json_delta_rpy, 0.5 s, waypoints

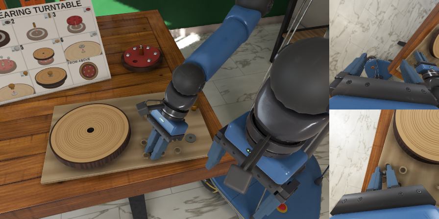R 572 -86 32, 48 2 -88, 5 -100 1, 18. L 553 158 211, 10 -9 -99, 9 -99 10, 94. Base. Camera 760 265 584, -38 -60 -70, -84 55 -1

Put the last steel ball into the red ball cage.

{"right": {"position": {"x": 0.5, "y": 0.0, "z": 13.9}, "grip": 0.14}, "left": {"position": {"x": -0.1, "y": 0.0, "z": 0.1}}}
